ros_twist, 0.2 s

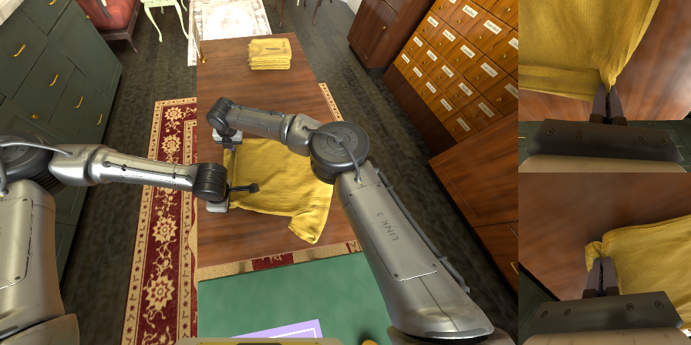R 606 105 29, 9 0 -100, -3 -100 0, 3. L 380 113 27, 0 0 -100, -100 4 0, 3. Base. Head 0 64. Camera 222 0 577, 44 0 -90, 0 -100 0

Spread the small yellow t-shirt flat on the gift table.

right_twist: {linear: {x: 0.001, y: -0.001, z: -0.020}, angular: {x: 0.00, y: 0.04, z: 0.01}}
right_gripper: {position: 0.000}
left_twist: {linear: {x: 0.000, y: 0.001, z: -0.019}, angular: {x: 0.00, y: 0.00, z: 0.00}}
left_gripper: {position: 0.000}
cmd_vel: {linear: {x: 0.000, y: 0.000}, angular: {z: 0.00}}
head: {pan: 0.00, tilt: 0.00}
